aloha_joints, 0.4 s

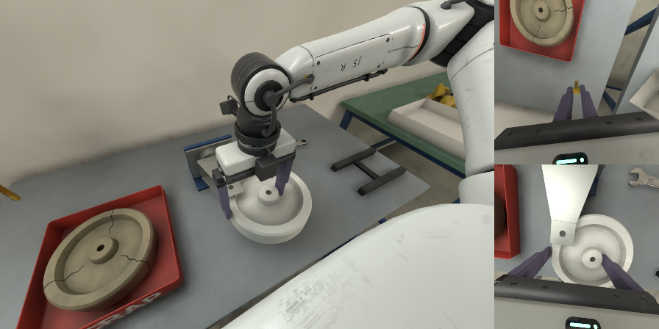R joints 119 45 -109 129 -72 79 81, 333 -162 103, 0 -1 -100, -3 -100 1, 124. L joints 106 32 -93 48 -84 103 37, 601 320 187, 0 0 -100, -34 94 0, 18. Torso joints 330. Base. Head -29 46. Camera 142 -39 451, 61 -33 -71, -48 -88 0
[1.842, 0.553, -1.619, 0.842, -1.460, 1.794, 0.647, 0.14, 2.086, 0.781, -1.911, 2.248, -1.265, 1.385, 1.408, 0.97, 0.330, 0.000, 0.000, 0.000, -0.497, 0.795]

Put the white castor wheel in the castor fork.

[1.842, 0.557, -1.618, 0.848, -1.459, 1.793, 0.650, 0.00, 2.081, 0.686, -1.897, 2.190, -1.247, 1.377, 1.437, 0.89, 0.331, 0.000, 0.000, 0.000, -0.497, 0.795]
